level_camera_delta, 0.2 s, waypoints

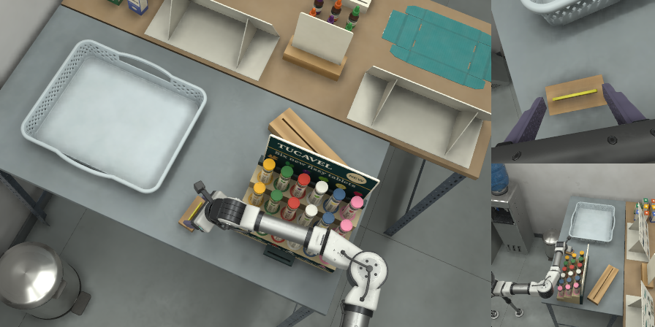R -28 1575 472, -42 87 27, 55 1 83, 82. Base. Camera 2494, 7 93 37, 100 -7 0

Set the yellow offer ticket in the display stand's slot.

R496516504500500500500 B500500500
